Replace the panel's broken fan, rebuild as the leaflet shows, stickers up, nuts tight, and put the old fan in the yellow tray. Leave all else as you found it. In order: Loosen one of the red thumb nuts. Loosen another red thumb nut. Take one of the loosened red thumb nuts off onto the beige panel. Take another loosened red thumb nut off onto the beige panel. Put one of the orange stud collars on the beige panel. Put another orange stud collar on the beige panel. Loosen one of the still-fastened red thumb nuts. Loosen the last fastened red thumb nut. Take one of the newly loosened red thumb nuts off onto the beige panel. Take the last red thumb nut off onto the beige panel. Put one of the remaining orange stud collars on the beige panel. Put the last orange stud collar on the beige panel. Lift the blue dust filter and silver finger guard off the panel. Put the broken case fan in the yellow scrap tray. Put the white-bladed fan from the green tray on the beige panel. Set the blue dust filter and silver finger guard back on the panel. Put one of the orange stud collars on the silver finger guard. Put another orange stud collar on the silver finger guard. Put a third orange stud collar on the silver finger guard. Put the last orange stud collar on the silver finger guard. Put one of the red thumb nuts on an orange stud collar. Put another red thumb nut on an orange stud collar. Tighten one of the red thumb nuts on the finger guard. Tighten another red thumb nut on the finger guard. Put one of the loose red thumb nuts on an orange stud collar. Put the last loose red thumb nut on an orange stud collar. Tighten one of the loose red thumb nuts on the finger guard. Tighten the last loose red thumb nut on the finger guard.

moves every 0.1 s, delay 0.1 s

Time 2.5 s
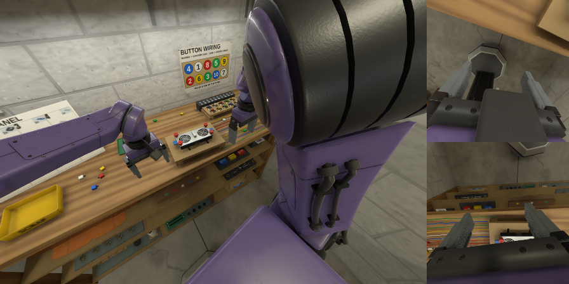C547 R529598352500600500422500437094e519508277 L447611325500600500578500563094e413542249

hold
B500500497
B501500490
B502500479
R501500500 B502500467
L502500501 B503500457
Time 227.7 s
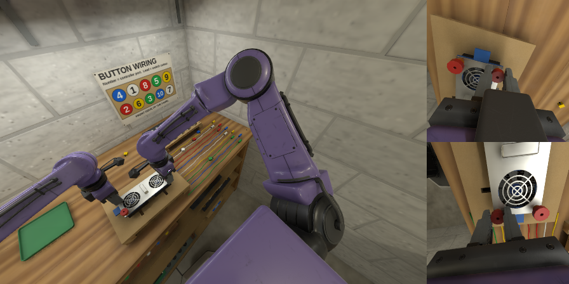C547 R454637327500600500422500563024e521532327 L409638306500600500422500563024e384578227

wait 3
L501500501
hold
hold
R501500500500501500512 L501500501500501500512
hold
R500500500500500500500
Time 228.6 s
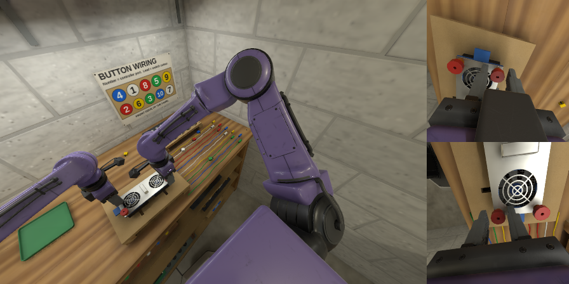C547 R454637327500600500423500564036e521532327 L409638306500600500423500564036e384578227

hold
R499494500 L500494499
R500485500 L500485499
R500475500500497500540 L500474498500487500540e500486499
R502471501500492500540 L501468498500465500540e500477498
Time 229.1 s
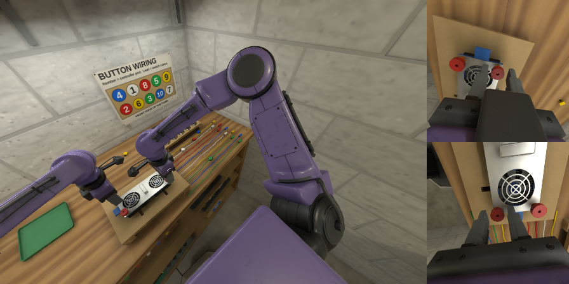C547 R454633327500600500423500563054e523530326 L410633306500600500421500561041e384575226

R506468504500486500540 L500463491500445500540e499467492
R512464509500480500500 L499459480500436500522e497461481
R519464516500476500500 L497461466500433500500e494462466
R527469521500474499500 L497470453500433500500e493467455
R533478526500474499500 L496482445499433500500e494474449
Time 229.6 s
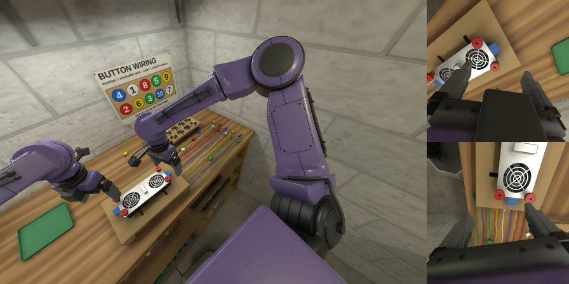C547 R458619331499600500409499541094e532528327 L409618298500600501401500483094e383563220

R536487530500474499500 L496492441499433499500e496480444
R534495529500477499500 L496497446499435499500e498488447
R529499524500481499500 L497500456499439499500
R521501517500487499500 L498500469499451499500
R512501510500492500500 L498501481499467500500
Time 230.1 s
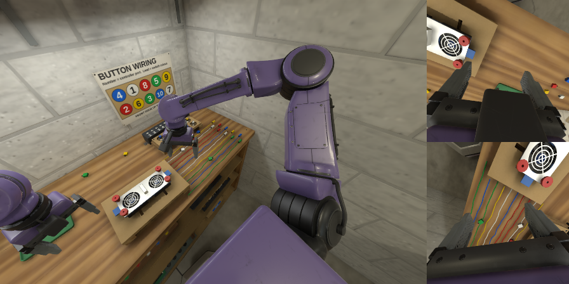C547 R473615343500600500400500505094e552533333 L407614274500600501468501405094e381554194

R506500506500496500500 L499501490499482500500
hold
hold
hold
hold
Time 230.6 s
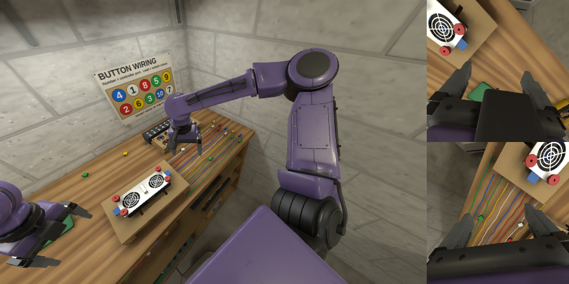C547 R475615345500600500400500501094e554534333 L407615272500600500483500401094e381553192

hold
hold
hold
hold
hold
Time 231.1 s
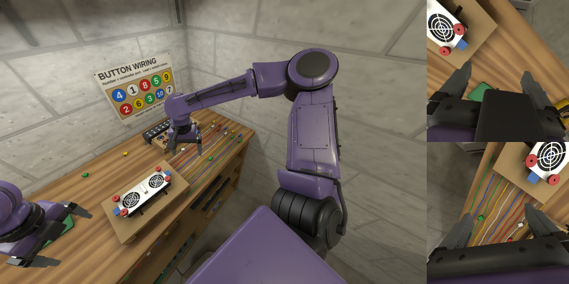C547 R475615345500600500400500501094e554534333 L407615272500600500483500401094e381553192

done
